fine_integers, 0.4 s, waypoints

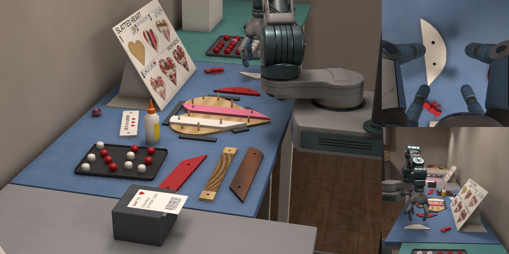R 354 -401 74, 0 1 -100, 71 70 1, 89, tips 0 -54 158, 54 0 157, 0 54 157, -54 0 157. Base. Camera 2 1707 783, 25 -87 -41, -96 -27 -1
35412,-40145,7440,-12063,-28919,-141,8937,0,-5441,15752,5430,0,15731,0,5396,15745,-5396,0,15740,0,0,0

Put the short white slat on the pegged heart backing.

35001,-42289,7256,-12104,-28967,-48,9002,0,-5495,15751,5502,0,15737,0,5415,15753,-5413,0,15749,-24,0,-2
